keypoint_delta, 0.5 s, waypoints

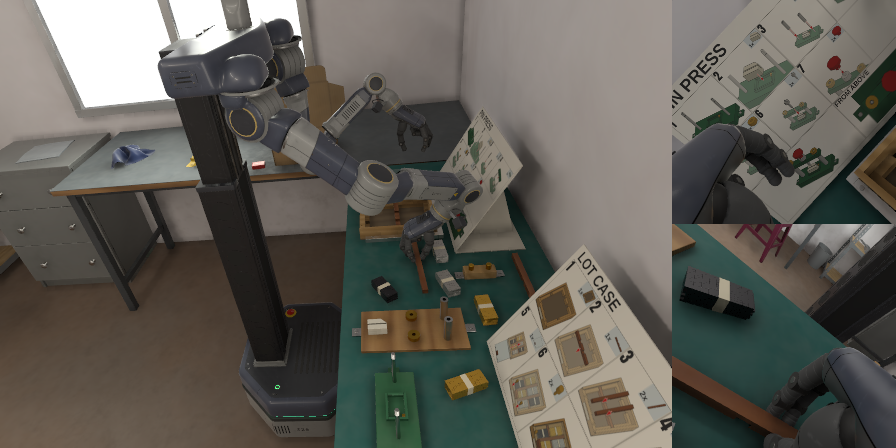R 139 766 924, -4 100 0, -100 -4 5, 9, tips 14 33 124, 24 57 126, 6 58 125, -10 41 59, -21 40 53. L 186 601 1277, 4 100 -2, -95 4 31, 47, tips 15 -16 124, 24 -78 125, 7 -78 126, -10 -40 66, -22 -39 59. Base. Camera 782, -7 56 82, 99 12 0

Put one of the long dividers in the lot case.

R500438501491499504511500511t502514496i499493498m500496498r500501498l500501498 L500500500t500500500i500501500m500500500r500500500l500500500 B500500500
